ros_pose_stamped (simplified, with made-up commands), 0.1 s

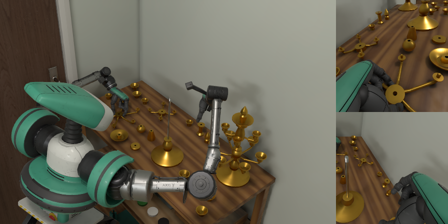R 517 -270 309, -9 24 -97, 92 40 1, 38, tips 15 11 125, 15 83 125, 6 44 74, -10 40 66, -21 39 60. L 593 239 15, -44 -23 -87, -45 89 0, 21, tips 16 -20 124, 15 -68 125, 7 -44 63, -10 -41 57, -21 -40 52. Base. Camera -660 -928 1336, 65 45 -61, 59 -81 4
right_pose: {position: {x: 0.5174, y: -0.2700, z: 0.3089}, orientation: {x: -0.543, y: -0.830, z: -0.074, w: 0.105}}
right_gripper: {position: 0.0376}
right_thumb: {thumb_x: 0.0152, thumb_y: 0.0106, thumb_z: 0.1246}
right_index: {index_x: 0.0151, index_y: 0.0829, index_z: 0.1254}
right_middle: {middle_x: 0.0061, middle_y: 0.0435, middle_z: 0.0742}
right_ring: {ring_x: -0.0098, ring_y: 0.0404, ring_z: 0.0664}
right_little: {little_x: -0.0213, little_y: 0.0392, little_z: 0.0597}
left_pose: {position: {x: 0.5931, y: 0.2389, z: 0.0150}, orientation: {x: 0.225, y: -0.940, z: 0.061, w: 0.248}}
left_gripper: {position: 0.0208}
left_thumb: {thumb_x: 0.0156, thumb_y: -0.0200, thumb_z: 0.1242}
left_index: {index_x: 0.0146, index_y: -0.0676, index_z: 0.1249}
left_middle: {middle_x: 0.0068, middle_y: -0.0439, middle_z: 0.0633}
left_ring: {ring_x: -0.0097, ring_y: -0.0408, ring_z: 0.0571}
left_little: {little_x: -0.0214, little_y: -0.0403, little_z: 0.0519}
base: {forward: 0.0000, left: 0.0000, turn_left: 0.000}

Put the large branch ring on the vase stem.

right_pose: {position: {x: 0.5173, y: -0.2705, z: 0.3089}, orientation: {x: -0.543, y: -0.830, z: -0.074, w: 0.105}}
right_gripper: {position: 0.0374}
right_thumb: {thumb_x: 0.0152, thumb_y: 0.0105, thumb_z: 0.1246}
right_index: {index_x: 0.0152, index_y: 0.0829, index_z: 0.1254}
right_middle: {middle_x: 0.0061, middle_y: 0.0435, middle_z: 0.0743}
right_ring: {ring_x: -0.0098, ring_y: 0.0405, ring_z: 0.0664}
right_little: {little_x: -0.0209, little_y: 0.0385, little_z: 0.0596}
left_pose: {position: {x: 0.5987, y: 0.2158, z: 0.0316}, orientation: {x: 0.224, y: -0.940, z: 0.062, w: 0.248}}
left_gripper: {position: 0.0060}
left_thumb: {thumb_x: 0.0176, thumb_y: -0.0510, thumb_z: 0.1142}
left_index: {index_x: 0.0196, index_y: -0.0386, index_z: 0.1139}
left_middle: {middle_x: 0.0068, middle_y: -0.0446, middle_z: 0.0628}
left_ring: {ring_x: -0.0104, ring_y: -0.0415, ring_z: 0.0565}
left_little: {little_x: -0.0214, little_y: -0.0413, little_z: 0.0509}
base: {forward: -0.0001, left: -0.0001, turn_left: 0.000}
